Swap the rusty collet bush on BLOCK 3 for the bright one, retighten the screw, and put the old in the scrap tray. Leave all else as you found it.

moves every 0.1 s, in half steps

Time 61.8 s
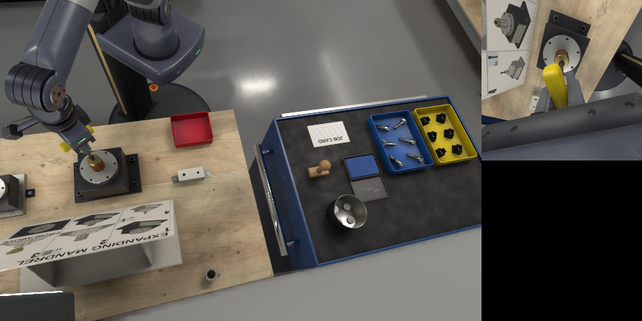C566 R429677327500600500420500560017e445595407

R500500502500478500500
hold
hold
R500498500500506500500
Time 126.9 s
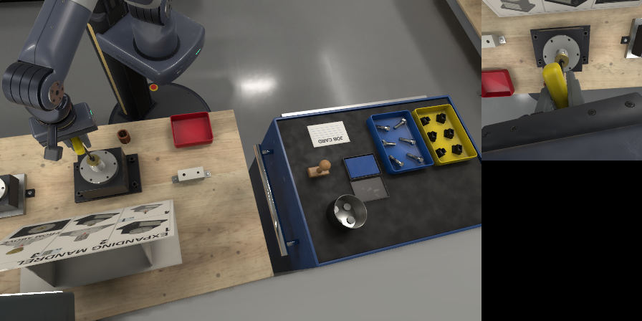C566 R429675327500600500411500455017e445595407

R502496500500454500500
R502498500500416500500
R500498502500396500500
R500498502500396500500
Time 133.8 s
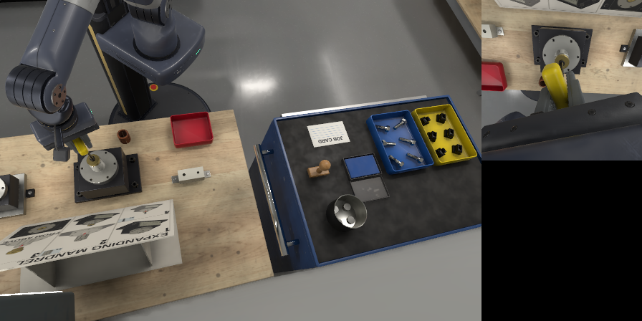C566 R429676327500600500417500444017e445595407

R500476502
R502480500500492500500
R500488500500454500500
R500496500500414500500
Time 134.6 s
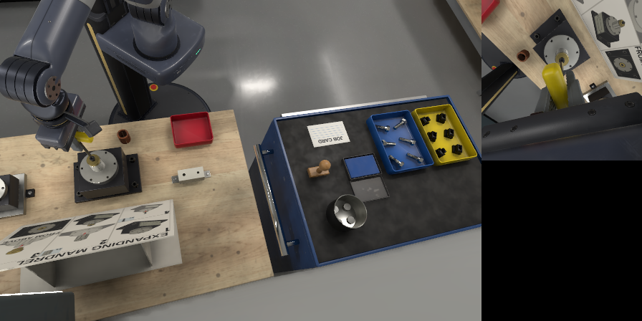C566 R429672327500600500498500400017e445594408

R518500503500430500500
R536498504500464500500
R560496505500474502500
R580496506500470500500
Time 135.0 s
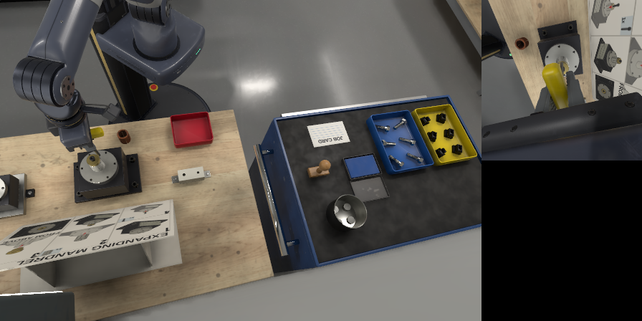C566 R437672328500600500536500407017e448593409

R588498509500466500500
R590500509500466500500
R588502509500466500500
R586506509500466498500
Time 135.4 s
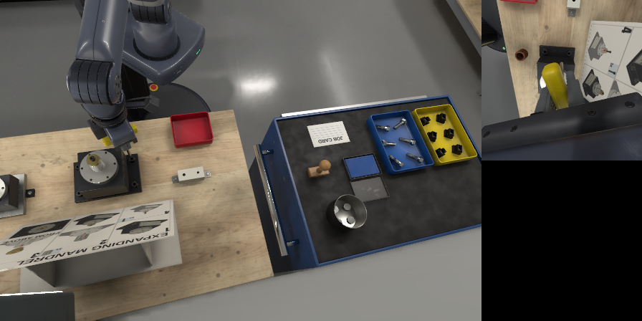C566 R455672330499600500558500419017e454592411

R584512509500464498500
R582518506500464500500
R582528506500466500500
R584536509500466498500
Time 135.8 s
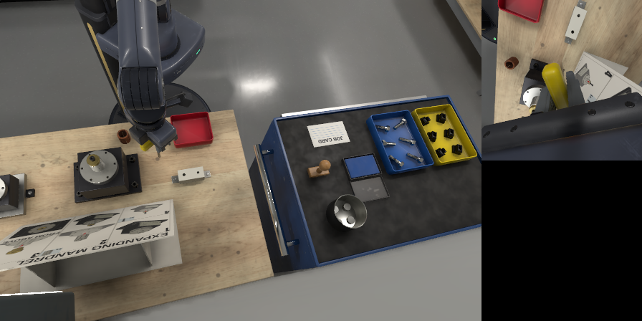C566 R474677331499600500578500437017e461593411

R580544508500466498500
R576550508500466500500
R568554506500466500500
R556552505500470500500
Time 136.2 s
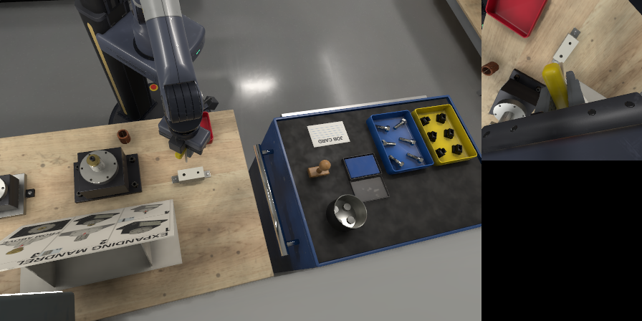C566 R490688333499600500592501460017e467596407

R540548504500478498500
R526544503500488498500
R514544503
R506546502500498500500
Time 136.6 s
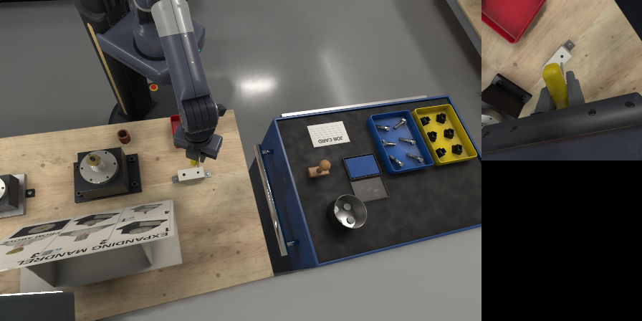C566 R497698333500600500595500470017e471599403

R502540500
R500530500
R500516502
hold
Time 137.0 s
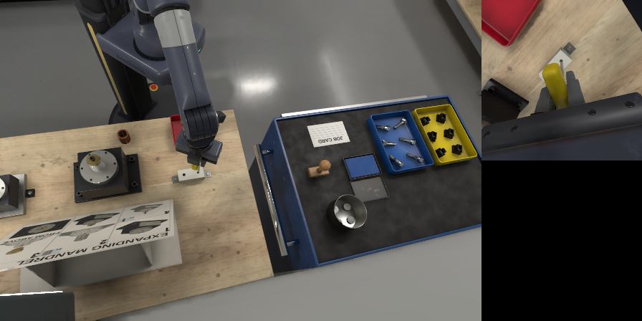C566 R497705333500600500596500470017e472601400

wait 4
R498498502
hold
R498498500
hold
hold
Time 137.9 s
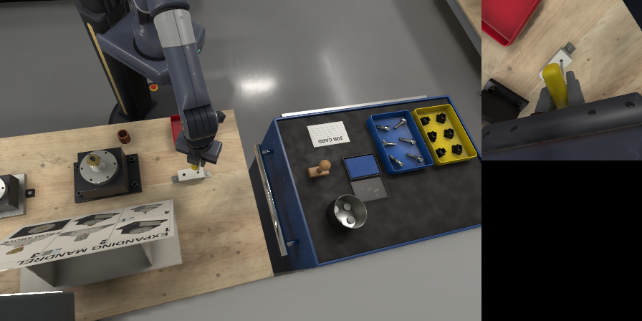C566 R497705333500600500596500470017e472601400

R498508502
R498516502
R498518500
R498512500
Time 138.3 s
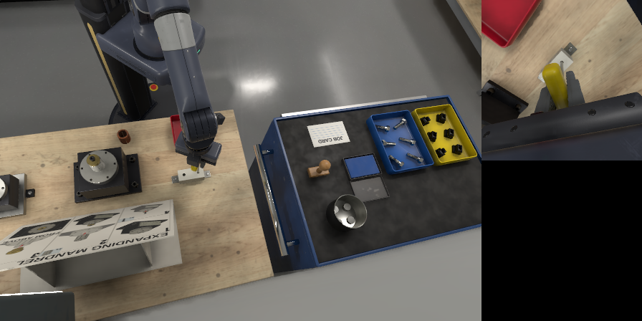C566 R497708333500600500596500470017e473602399

R498508500
R500506502
R500506502
R500504502
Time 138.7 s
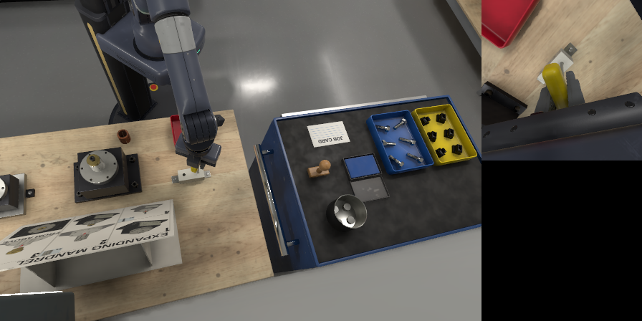C566 R497710333500600500595500470017e473603398

hold
hold
R498512500
R498524500
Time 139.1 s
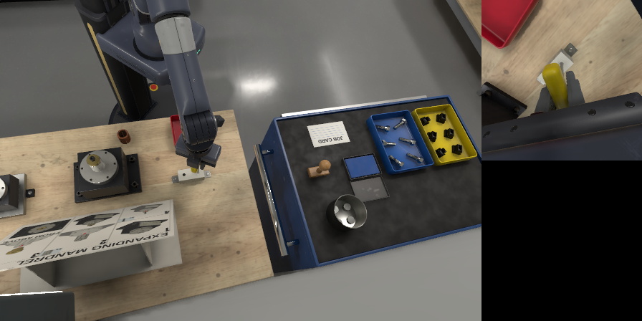C566 R497711333500600500596500470017e473603397

R500528502
R500524502498500500519
R500514502
R498504502500500500500
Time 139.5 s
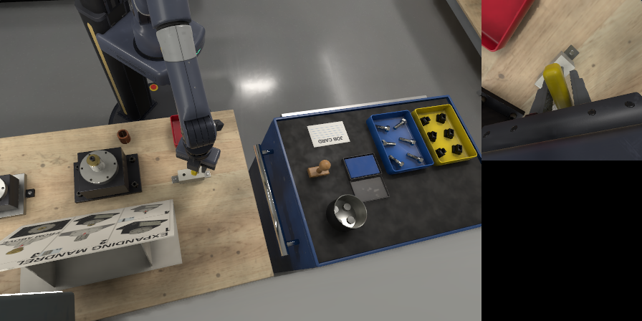C566 R497716333500600500595500470032e474605395

hold
R500498500
hold
hold
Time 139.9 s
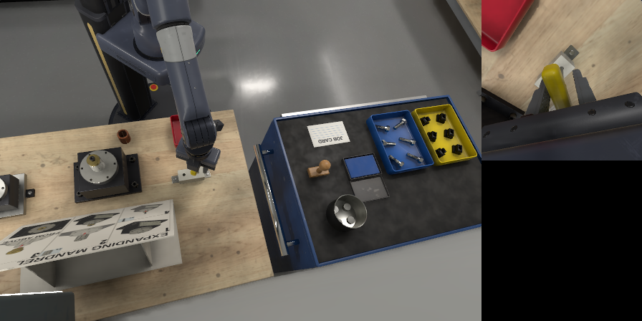C566 R497716333500600500595500470036e474605395

hold
hold
R498478502
R498454502
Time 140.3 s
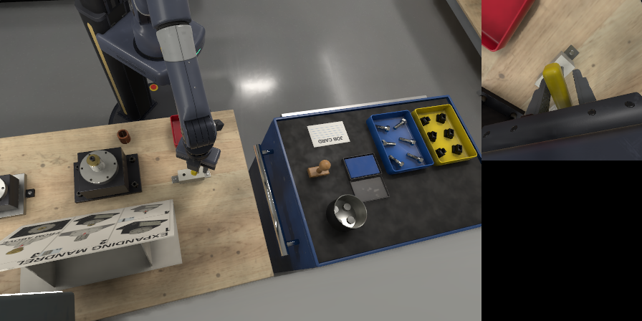C566 R497714333500600500596500470036e474604396

R500432502
R500420502502502498500
R500440506506508492500
R497468510511516485503
